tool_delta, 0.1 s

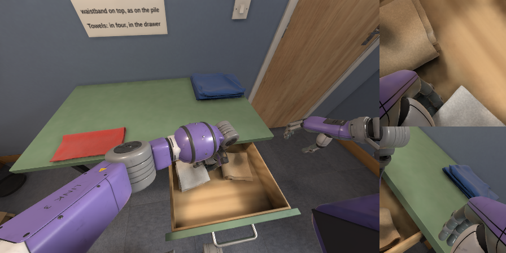R 377 373 252, -5 100 8, -55 -9 83, 50, tips 15 14 124, 21 79 125, 4 80 126, -12 80 122. L 51 544 235, -72 68 -11, -68 -73 -10, 51, tips 15 -14 124, 21 -80 125, 4 -81 126, -12 -80 122. Base. Head -9 49. Camera 1245, 0 75 66, 100 0 0

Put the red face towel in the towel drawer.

R500500500500500500501t500500500i500500500r500500500 L500498494505500500499t500500500i500500500m500501500r500500500 B500500500
